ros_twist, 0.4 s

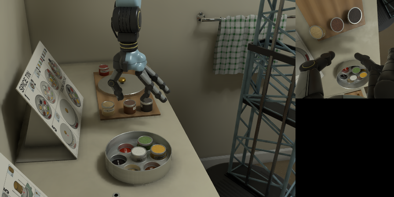R 591 -188 131, -3 4 -100, -66 75 5, 60, tips 0 -42 176, 30 124 157, 0 41 178, -30 120 161. Camera 1235 703 711, -55 -69 -47, -78 62 2

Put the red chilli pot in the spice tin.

twist: {linear: {x: -0.082, y: -0.229, z: 0.003}, angular: {x: 0.00, y: 0.00, z: 0.00}}
gripper: {position: 0.060}
thumb: {thumb_x: 0.000, thumb_y: 0.000, thumb_z: 0.000}
index: {index_x: 0.000, index_y: 0.000, index_z: 0.000}
middle: {middle_x: 0.000, middle_y: 0.000, middle_z: 0.000}
ring: {ring_x: 0.000, ring_y: 0.003, ring_z: 0.000}
